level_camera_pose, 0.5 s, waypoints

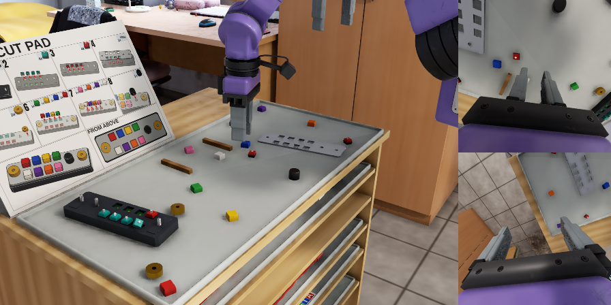R 247 221 1182, 0 100 0, -77 0 -63, 94. L 23 387 906, -1 100 -1, -32 -1 -95, 28. Base. Camera 469, 0 43 90, 100 1 0
R562555545500600500423500437094 L506597477499600499468499405028 B500500500

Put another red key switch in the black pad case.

L512605486500600500470500404028
